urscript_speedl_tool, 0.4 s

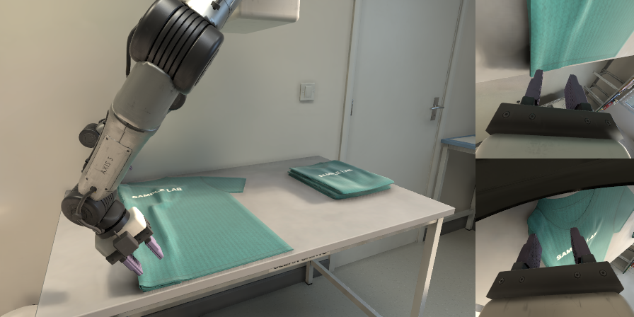R -448 377 1114, 46 86 21, 79 -51 35, 52. L -189 378 548, 47 86 21, 78 -51 36, 40. Base. Camera 449, 0 28 96, 100 0 0

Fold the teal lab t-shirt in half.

speedl(in_tool([-0.005, 0.115, 0.039, 0.28, -0.01, 0.00]), a=5) # right
rq_move(114) # right
speedl(in_tool([0.002, 0.118, 0.042, 0.27, 0.00, 0.01]), a=5) # left
rq_move(116) # left
set_base([0.000, 0.000, 0.000])
